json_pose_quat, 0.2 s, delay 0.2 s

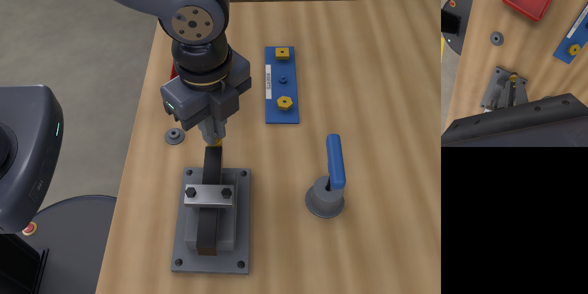R 479 -13 94, 1 0 -100, 77 64 1, 9. Base. Camera 516 -365 559, -5 57 -82, 100 0 -6
{"arm": {"position": [0.479, -0.013, 0.094], "rotation": [0.006, 0.426, 0.905, 0.002], "gripper": 0.009}, "base": [0.000, 0.000, 0.000]}

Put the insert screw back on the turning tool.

{"arm": {"position": [0.478, -0.013, 0.093], "rotation": [0.003, 0.779, 0.627, 0.000], "gripper": 0.000}}
